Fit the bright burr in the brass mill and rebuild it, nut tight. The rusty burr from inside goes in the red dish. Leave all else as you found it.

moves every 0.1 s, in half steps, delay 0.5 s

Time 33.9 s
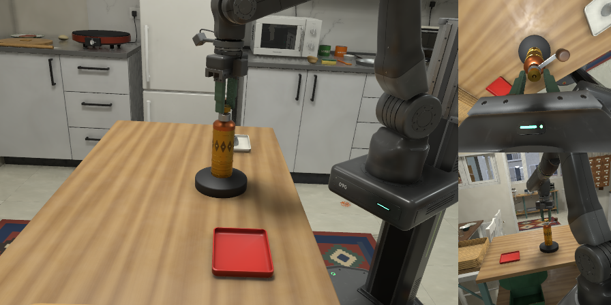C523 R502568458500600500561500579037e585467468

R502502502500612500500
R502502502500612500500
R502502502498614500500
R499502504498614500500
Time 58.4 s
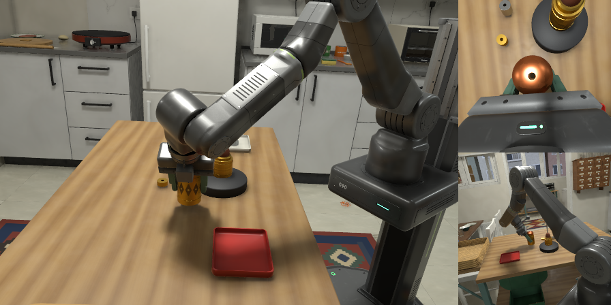C523 R485606429501588547600500498054e553499432

R501512504500500500518
hold
hold
hold
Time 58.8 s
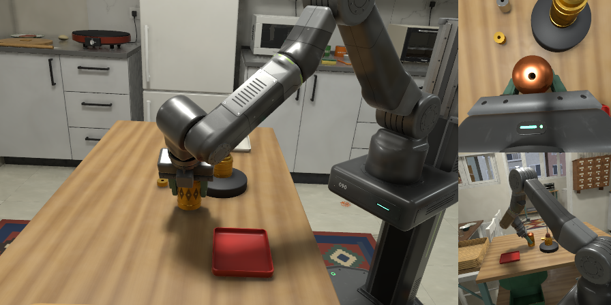C523 R485610429501588547600500498054e552502431

hold
hold
hold
hold
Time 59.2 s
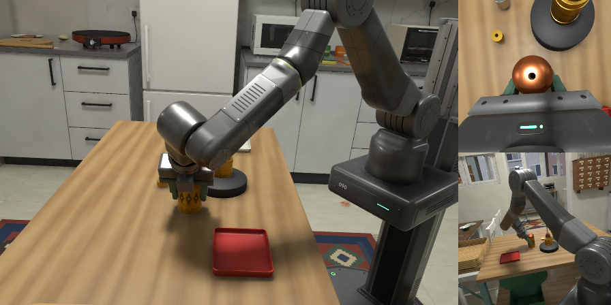C523 R485611429501588547600500498054e551502431

R502486502
R502466502
R502438502
R502418502
R503410507
R505414515
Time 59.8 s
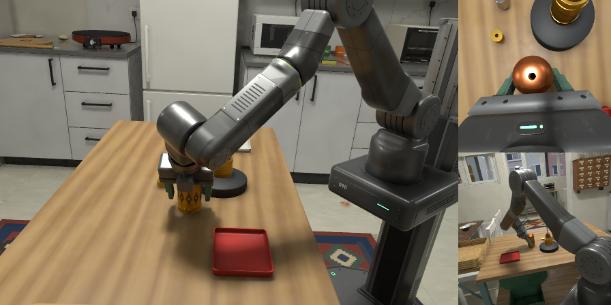C523 R485611429501588547600500498072e551502431

R517418531
R528422548500500500478
R536426561
R537430568
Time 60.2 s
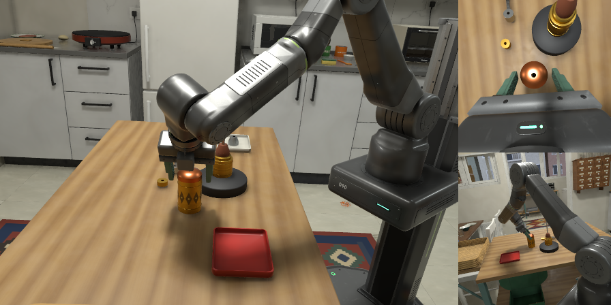C523 R485594429501588547600500498072e557494435

R538434570
R540438570
R541446568
R537458564
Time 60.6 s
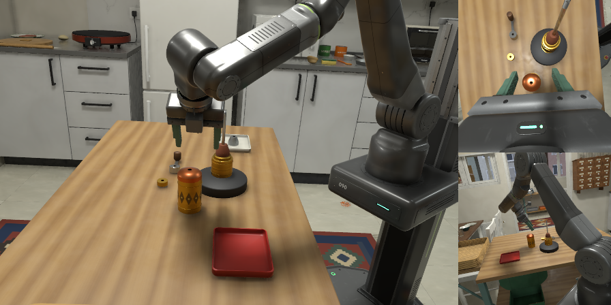C523 R489579436501588547600500498072e563486440

R526482547
R515504529
R506510513
R503506507
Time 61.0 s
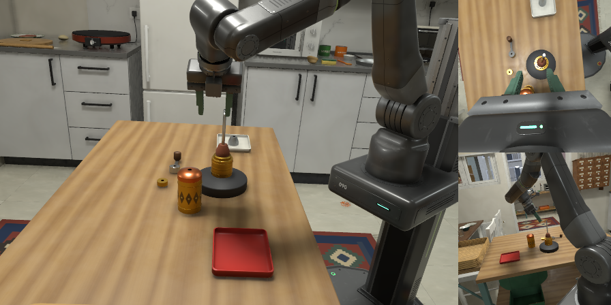C523 R498565450501588547600500498050e575475451

hold
R501502504
R501502504
hold
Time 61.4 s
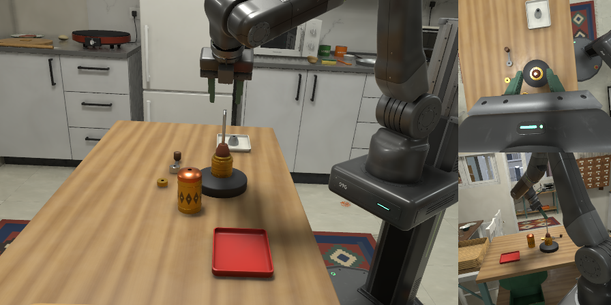C523 R502562458501588547600500498050e581470458

hold
hold
hold
R499504504
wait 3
R501518504
R501540504
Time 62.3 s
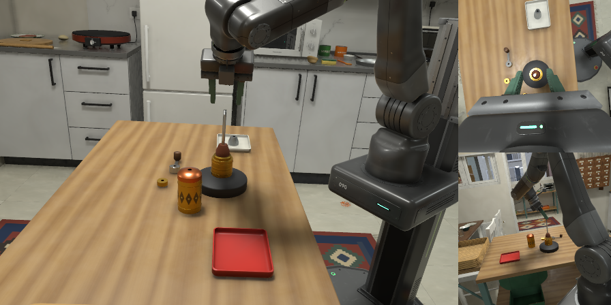C523 R503562458501588547600500498050e581470458

R499572504
R499596504
R499606504
R499602504
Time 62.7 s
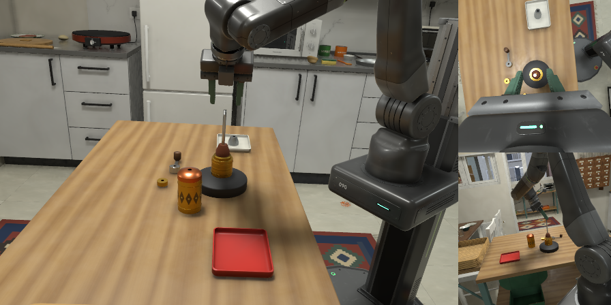C523 R502563459501588547600500498050e581470458

R502582502
R502554502498500500460
R502526502498500502460
R501510504500500502460
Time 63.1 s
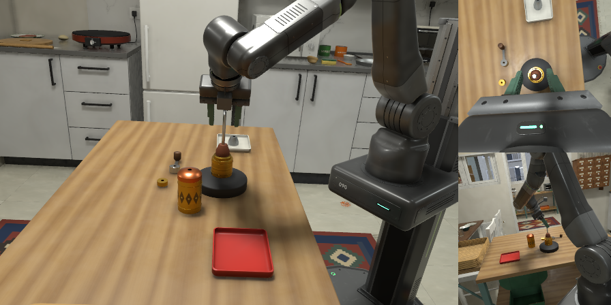C523 R502579459501588547600500498050e575473455

R501504504500500500463
hold
hold
hold
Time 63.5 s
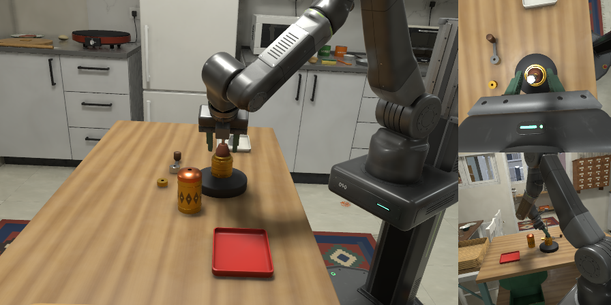C523 R502594459501588547600500498048e567479451

hold
R500486502
R500464502
R502430502
R501404504
R499392504
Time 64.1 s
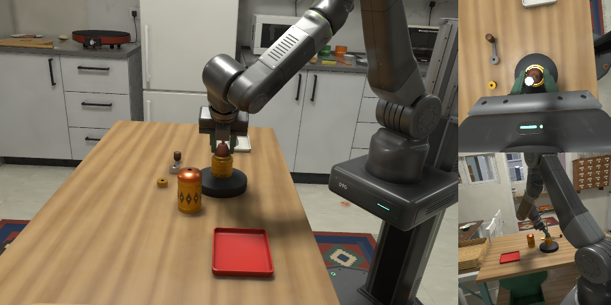C523 R502594459501588547600500497034e567480451

R500394502
R501414496
R502440486
R507482459
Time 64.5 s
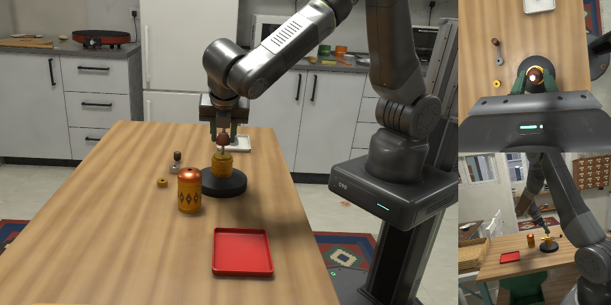C523 R502584459501588547600500498034e571477453

R512518431
R513544415
R514556411
R514560411
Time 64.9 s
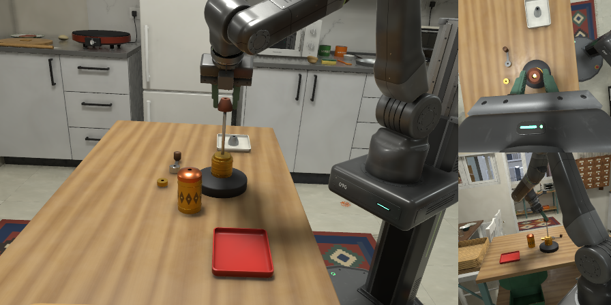C523 R503562457501588547600500497034e581470457

R516560413
R516562413
R516564413
R513564415
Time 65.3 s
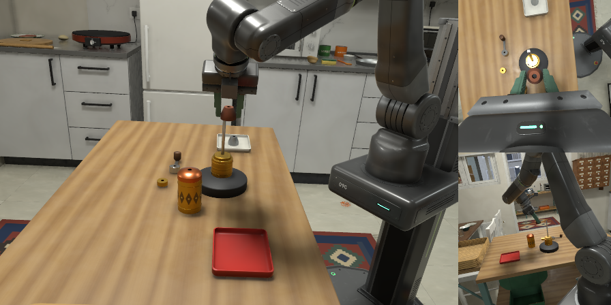C523 R505568443501588547600500497034e580472451

R513566415
R515568417
R515568419
R514570423
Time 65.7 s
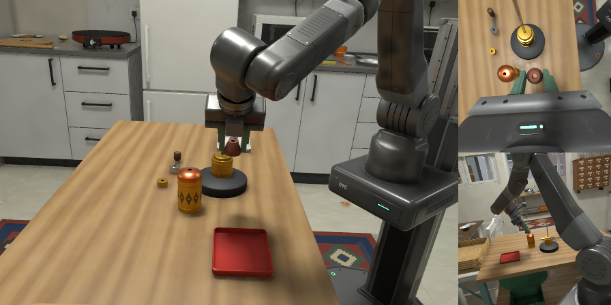C523 R508581423501588547600500497034e576479439

R513570429
R509558453
R504540476
R501520492
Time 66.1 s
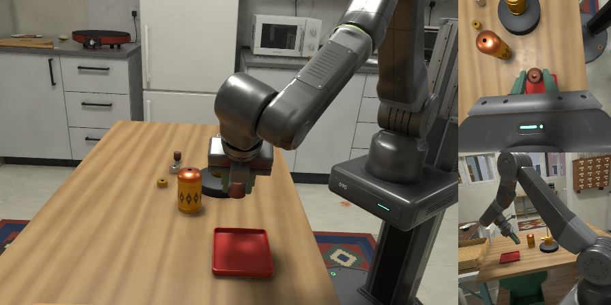C523 R511595404501588547600500498034e572489425

R500508498
hold
R502502502
hold
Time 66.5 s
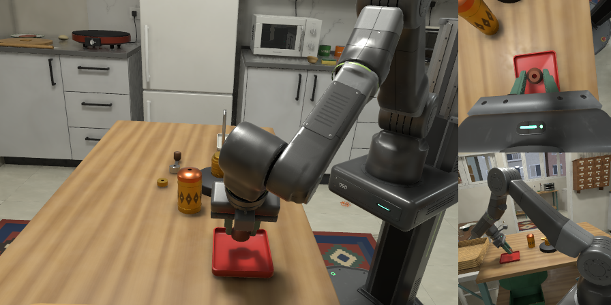C523 R513609391501588547600500497034e570501413

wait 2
R503508505
R504518503
R504524503
R502522502
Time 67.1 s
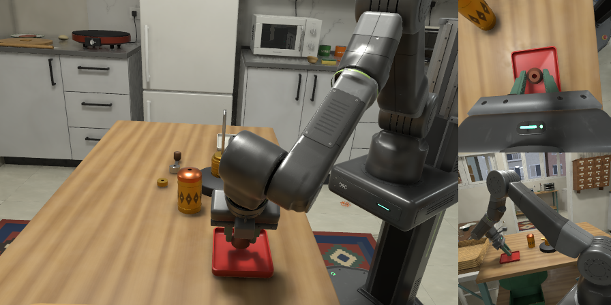C523 R513610390501588547600500497034e570502412

R501516504
R501512504500500500516
hold
R500502502
hold
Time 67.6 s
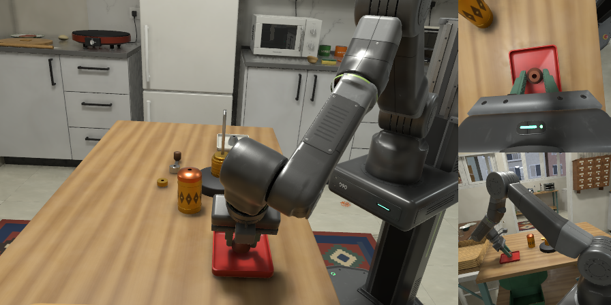C523 R513613390501588547600500497034e569503411

hold
hold
hold
hold
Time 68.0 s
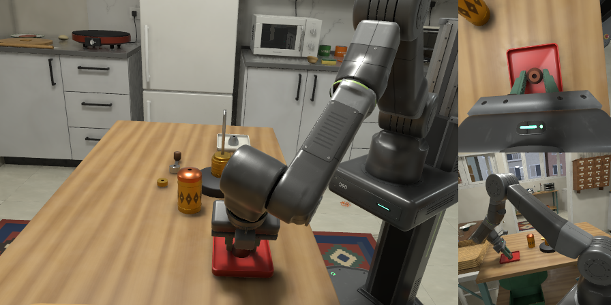C523 R514615390501588547600500497038e568504410

R502482502
R502460502
R501428504
R501406508
R500392512
R501392518
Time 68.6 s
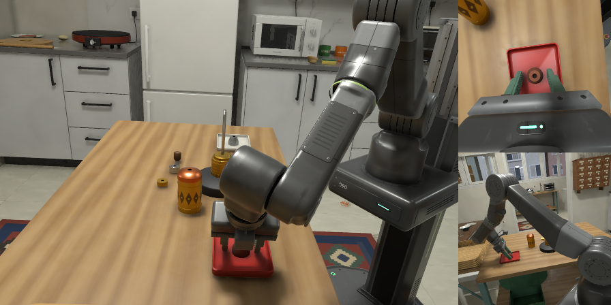C523 R513614390501588547600500497050e569504411

R501394529
R501398539
R501402551
R500410565
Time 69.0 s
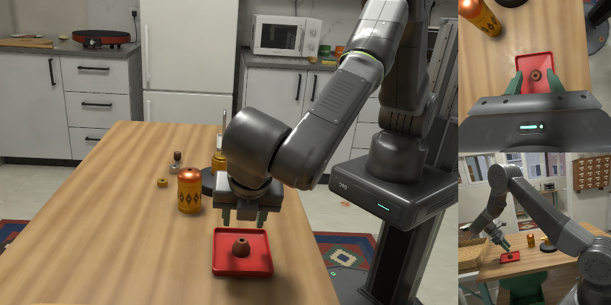C523 R513599391501588547600500497050e572497415

R500424579
R500436591
R500454600
R501468608
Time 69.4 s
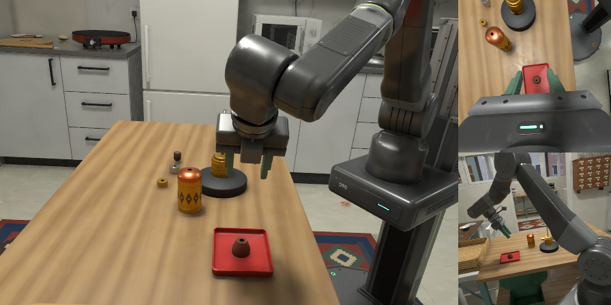C523 R514576397501588547600500498050e577486424

R500484612
R500496614
R502506612
R502514612
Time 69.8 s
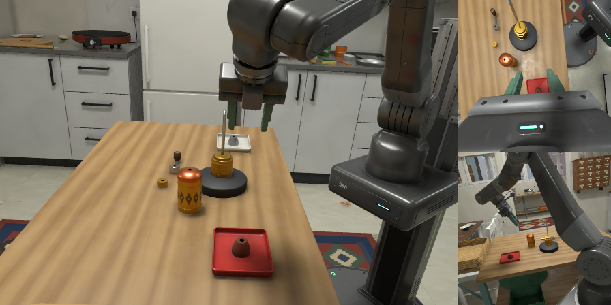C523 R513560414501588547600500497050e583476437

R500520612
R500526612
R500530610
R500532610
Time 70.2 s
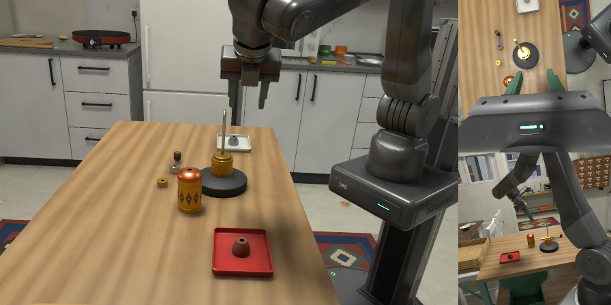C523 R514557440501588547600500497050e588468453

R500532610
R500534610
R501534608
R501536608
